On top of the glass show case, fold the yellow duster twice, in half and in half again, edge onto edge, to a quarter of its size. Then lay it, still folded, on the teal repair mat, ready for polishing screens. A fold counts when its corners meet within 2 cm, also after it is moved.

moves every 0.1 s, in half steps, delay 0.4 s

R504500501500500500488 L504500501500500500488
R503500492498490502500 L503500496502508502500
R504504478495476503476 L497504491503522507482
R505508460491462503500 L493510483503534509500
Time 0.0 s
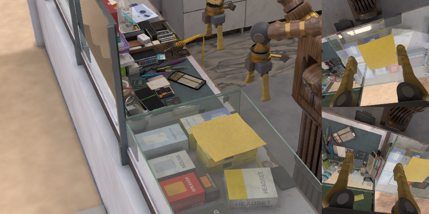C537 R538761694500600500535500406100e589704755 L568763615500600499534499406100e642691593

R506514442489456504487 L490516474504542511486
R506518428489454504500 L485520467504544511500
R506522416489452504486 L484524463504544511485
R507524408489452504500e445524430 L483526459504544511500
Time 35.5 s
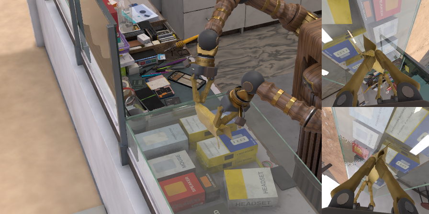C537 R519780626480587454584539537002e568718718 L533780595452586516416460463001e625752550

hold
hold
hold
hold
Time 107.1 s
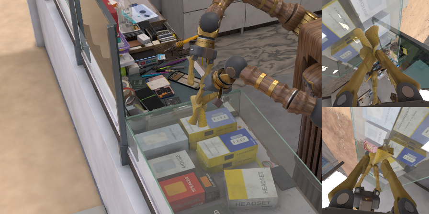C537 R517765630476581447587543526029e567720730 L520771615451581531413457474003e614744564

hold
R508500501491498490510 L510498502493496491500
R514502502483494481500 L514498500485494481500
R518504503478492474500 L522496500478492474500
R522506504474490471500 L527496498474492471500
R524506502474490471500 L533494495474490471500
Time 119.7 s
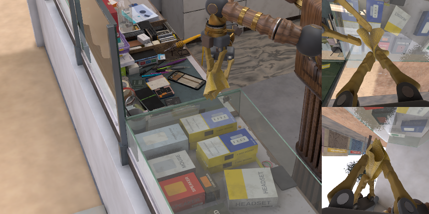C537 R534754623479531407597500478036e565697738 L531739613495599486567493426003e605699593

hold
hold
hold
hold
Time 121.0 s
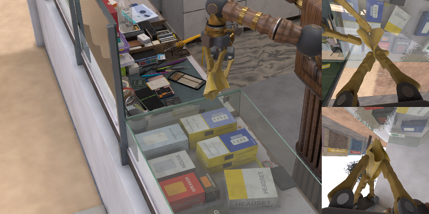C537 R534754623479531407597500478024e565696738 L531739613495599486567493426003e605699593

hold
hold
hold
hold
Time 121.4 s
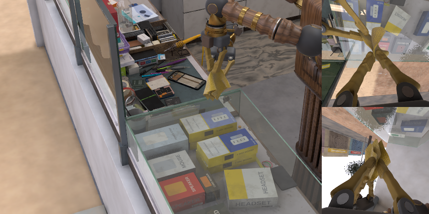C537 R535754622478531408597500477002e565695737 L531739613495599486567493426003e605699593

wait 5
R509480497 L504512499
R509466497 L500522498500500500527
R509464497 L500522498
R510476500 L504516499
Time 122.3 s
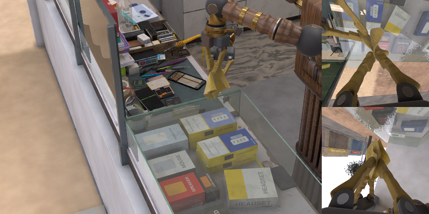C537 R534754622478531408597500477002e565696737 L531739613495599486567493426003e605699593

hold
hold
hold
R508496499502498500500 L508498499500502502513
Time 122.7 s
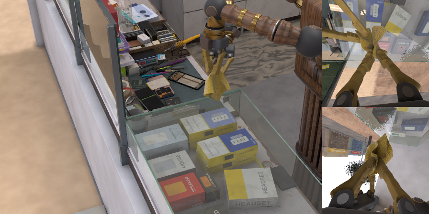C537 R534751622478531408597500477002e566694738 L530742613496599486567493426014e605700593

R507498505512490498500 L510488491500510510500
R501498516525482496500 L513478482501520518516
R493494529537478496500 L521470471502528523500
R488486536541478497500 L527468462502530525517
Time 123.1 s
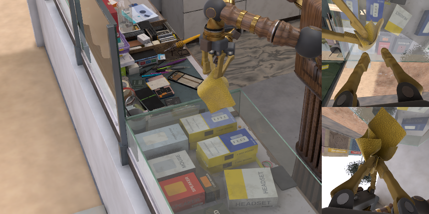C537 R534750623478531408597500477002e566693738 L530743613496599486567493426030e605701593

R487480538543476497500 L532472455502532527500e536504417
R492478537545474497500 L537480451502532527500e543514412
R494478535545474497500 L541488448502532527500e548524409
R496476534545474499500 L543498450502532527500
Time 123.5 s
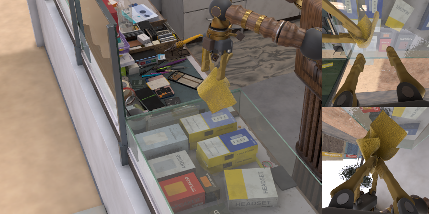C537 R534750624486541410599500484002e565698743 L530740610487598487561498421056e608698585

R498476526544474501500 L546506455502532527500
R499476516544474503500 L546514457502534525500
R503476507544474505500 L547520459500534524500
R504478503545474508500 L547526463500532524500
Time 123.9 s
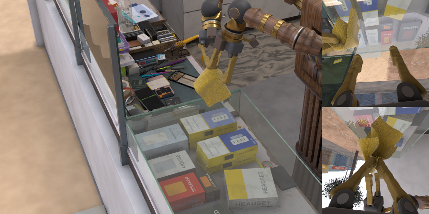C537 R531747630498562422600500497002e563703745 L535737602471595492545506411070e618697569

R504478503545474510500 L548532470502532527500
R504478503545474510500 L547536475502532527500e557566441
R504484503543476511500 L545542483502532525500
R504490503542476513500 L542546491502534525500
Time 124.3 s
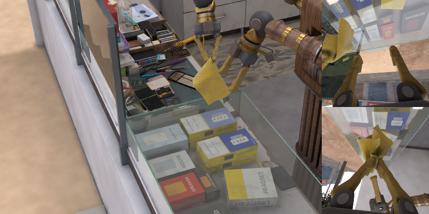C537 R530743633507579439599500512002e563699736 L541738595456590499527512404070e630701553

R503496505542476515500 L538550500502534525500
R503500505542474517500 L535554508502534527500
R503500505540474517500 L530556515502532527500
R503500505539474519500 L524556524502532527500
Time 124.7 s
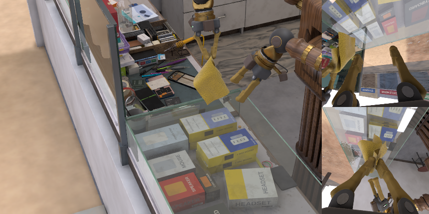C537 R529740633511592462597500526002e565693722 L548744590444582509507516401070e642709542

R501500504539476521500 L521554534502532527500
R501500504539476523500 L515552541500532526500
R501500504538476525500 L512548547500532526500
R503500505536474524500 L508546550502534527500e484548501
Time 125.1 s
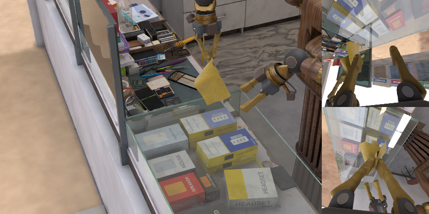C537 R529740634507599485592500539002e568690708 L553753590436574521487516402070e653718535

R503500507536474526500e521528422 L507542554502534527500e479546503
R501498506534474526500 L503538553502534527500e475542504
R501498504534474528500 L503532551502532527500e472538507
R501498504533474530500 L504526549502534525500
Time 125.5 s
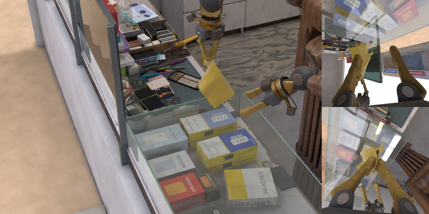C537 R528740634496600507586500552002e573689697 L555761596430564533467513406070e657725533

R501498504531474532500 L505520543502534525500
R501500504530476529500 L504514535502532525500
R502498502521482522500 L502506523501522518500
hold
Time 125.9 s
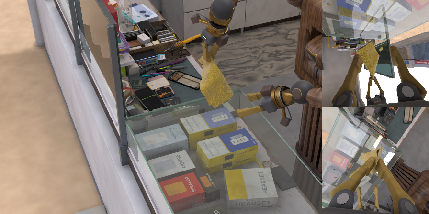C537 R528740634480595524577500563002e577688690 L555768604429553547449508414070e657732533

hold
hold
hold
hold
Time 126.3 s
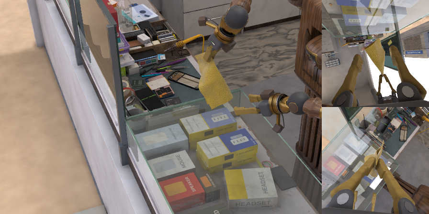C537 R527740634462585536568500573002e581686685 L555771608433543560434501425070e656734533

hold
hold
hold
hold
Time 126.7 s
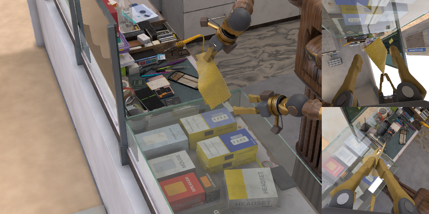C537 R527740634460584537567500574002e582685685 L555771609433542561433500426070e656733533

hold
hold
hold
hold
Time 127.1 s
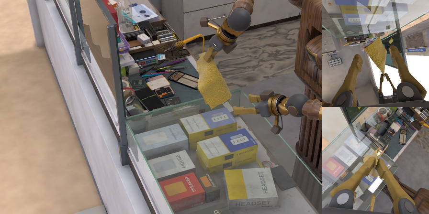C537 R527740634460584537567500574002e582685685 L555771609433542561433500426070e656733533

hold
hold
hold
hold
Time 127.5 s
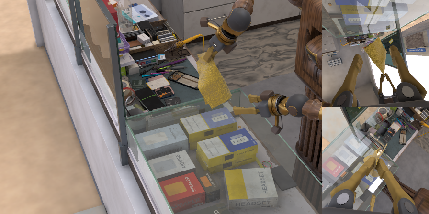C537 R527740634460584537567500574002e582685685 L555771609433542561433500426070e656733533

hold
hold
hold
hold
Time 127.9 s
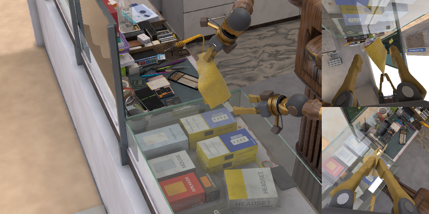C537 R527740634460584537567500574002e582685685 L555771609433542561433500426070e656733533

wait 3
R509500510498516498500
R514500513497530495500
R518500515495542495500
R519500517493546495500
R519502517493546495500
R519502519493548495500
R519502519492548497500
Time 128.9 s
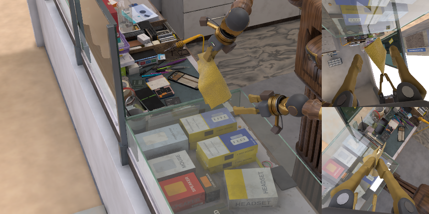C537 R528740634464585540574499568002e582686684 L555771609433542561433500426070e656733533

R519502519492548497500
R521502520492548497500
R521502520490548496500
R521502520490548498500
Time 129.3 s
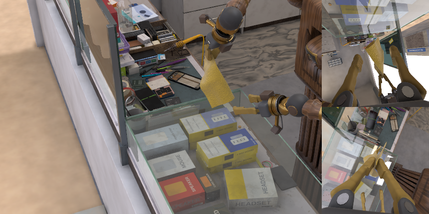C537 R530740636478587544589500546002e581689681 L555771609433542561433500426070e656733533

R521502522490548498500e478550484 L506500511500498502480
R521502522492548501500e478548488 L503502519502494502500
R521502520492548501500 L499502530503490505500e466522510
R521502520492548501500 L491500543505486507500e457546515
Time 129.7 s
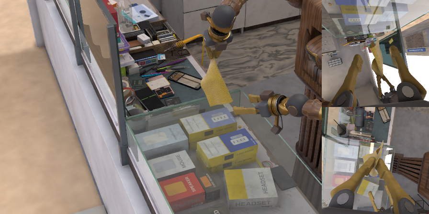C537 R532740638491590544598500521002e580691681 L555771609433542561433500426070e656733533

R521502518490548500500 L487498551507484509500
R521502520490548500500 L485498552506482511500
R519500519489548502500 L484496546508482512500
R519500517491546503500 L487496538507482509500
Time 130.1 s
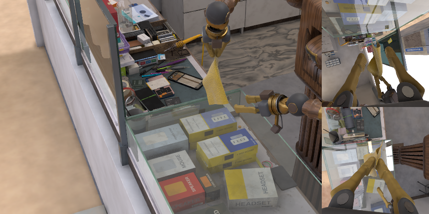C537 R534740640502592540600500495002e578692683 L554771610430541559435499424050e656735533

R517500517491544505500 L491496529507482509500
R516500513493532503500 L497496518505486507500
hold
hold
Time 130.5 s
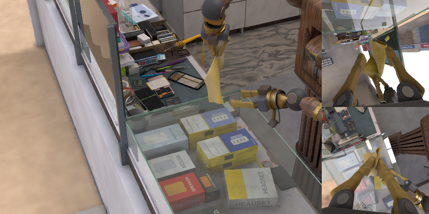C537 R536740642511594533595500469002e576691688 L551771618423535554443499418050e651747536

L504500503
hold
hold
hold
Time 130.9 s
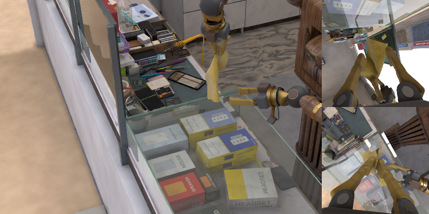C537 R538740643515595528588500453002e575688693 L550770620418531549449500414050e649756539

hold
hold
L505500505
hold
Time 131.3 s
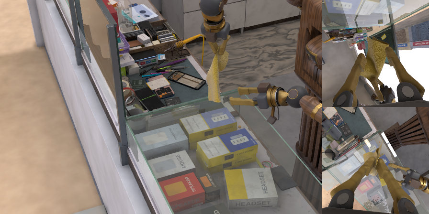C537 R538740643515595528588500453002e575688693 L550770620418531549449500414050e649756539

hold
hold
hold
hold
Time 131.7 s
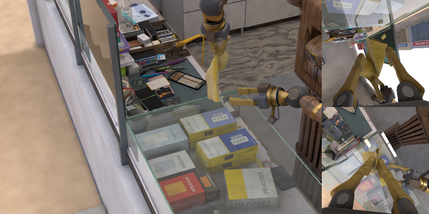C537 R538740643515595528588500453002e575688693 L550770620418531549449500414050e649756539

L504500503
hold
hold
hold
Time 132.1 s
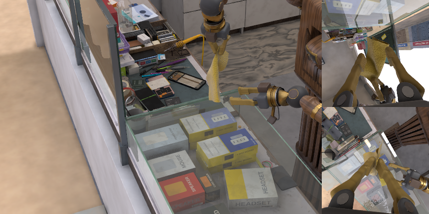C537 R538740643515595528588500453002e575688693 L550770621418531549449500414050e649756539

hold
hold
hold
hold
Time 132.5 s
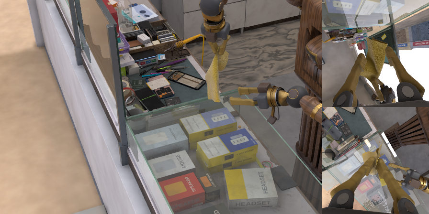C537 R538740643515595528588500453002e575688693 L550770621418531549449500414050e649756539

hold
hold
hold
hold
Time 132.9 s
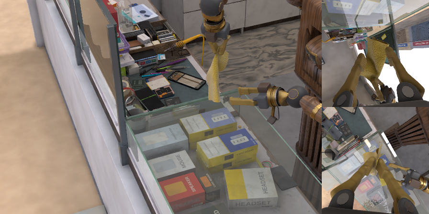C537 R538740643515595528588500453002e575688693 L550770621418531549449500414050e649756539

hold
hold
hold
hold
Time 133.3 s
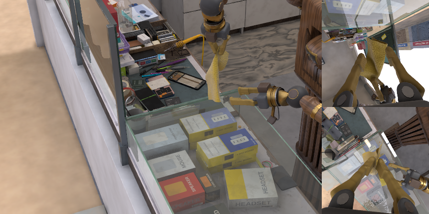C537 R538740643515595528588500453002e575688693 L550770620418531549449500414050e649756539

hold
hold
hold
hold
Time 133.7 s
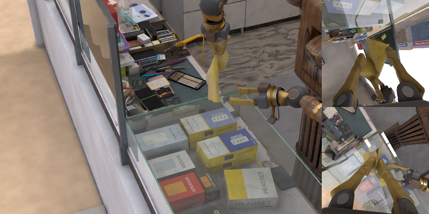C537 R538740643515595528588500453002e575688693 L550770620418531549449500414050e649756539

L502500500498514502488
L502500498495528503500
L499498494495536505500
L499496496497538506500
L493494493497534506500
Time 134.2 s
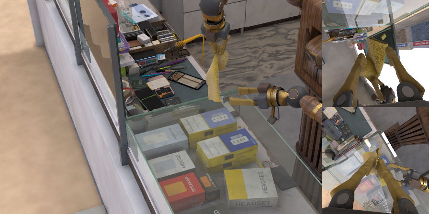C537 R538740643515595528588500453002e575688693 L550770621418531549449500414050e649756539

L485492481497530508500
L478490472495528507500
L475490469492530509500
L473490477491536507500
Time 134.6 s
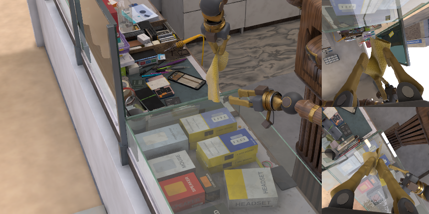C537 R538740643515595528588500453002e575688693 L550770620429530564433496426038e649745537

L472494487491540507500
L470498497491544507500
L469500505491544507500
L472500509491544507500e404520575
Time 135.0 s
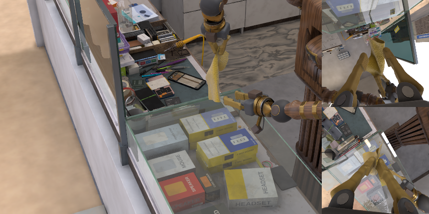C537 R538740643515595528588500453002e575688693 L545769616439528574422491438038e640719540

L476504524493536505500
L479512541
L483516552
L485514550
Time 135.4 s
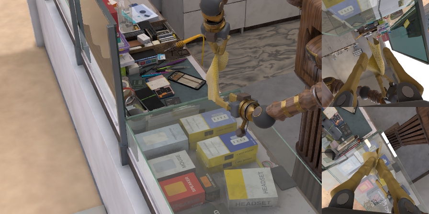C537 R538740643515595528588500453002e575688693 L540769615456529585410485459038e628707551

L489510539
hold
hold
L504500503
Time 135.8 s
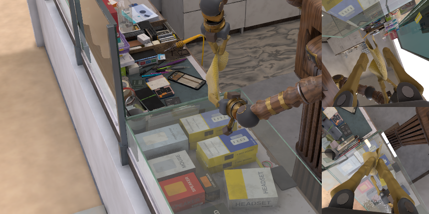C537 R538740643515595528588500453002e575688693 L536770621467531589406483472038e619709559

hold
hold
hold
hold
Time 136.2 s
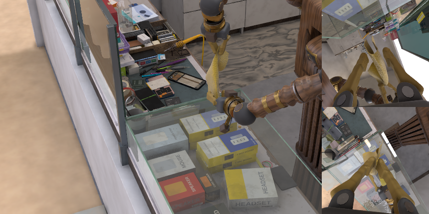C537 R538740643515595528588500453002e575689693 L534772625467531589406483471038e617710561

L504498501
L504498499
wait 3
L504498501500500500488
L504498499
L505496497500500500477
L504498499
